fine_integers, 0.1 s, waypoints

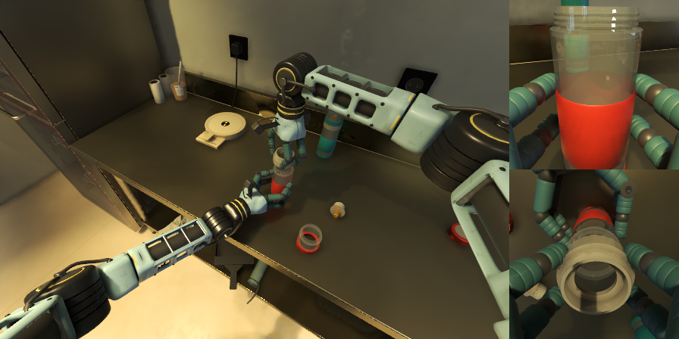R 568 -127 177, 0 0 -100, 95 30 0, 39, tips 19 -26 130, 19 29 131, -19 30 131, -19 -28 131. L 566 -123 72, 56 -83 0, -83 -56 0, 50, tips 19 34 131, 19 -32 131, -19 -32 131, -19 34 131. Base. Camera 134 -8 589, 69 -6 -72, -9 -100 0
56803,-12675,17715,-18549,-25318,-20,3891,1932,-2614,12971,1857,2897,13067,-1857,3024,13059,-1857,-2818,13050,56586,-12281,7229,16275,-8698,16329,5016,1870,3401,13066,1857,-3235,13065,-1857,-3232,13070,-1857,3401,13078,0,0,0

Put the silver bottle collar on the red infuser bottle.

56582,-12848,15703,-18641,-25263,-34,2481,1877,111,11830,1857,-1332,10988,-1857,-1302,10961,-1857,1327,10986,56570,-12314,7056,16455,-8602,16360,3572,1863,562,12335,1857,1128,10983,-1857,1233,10983,-1857,-997,11193,-6,4,1
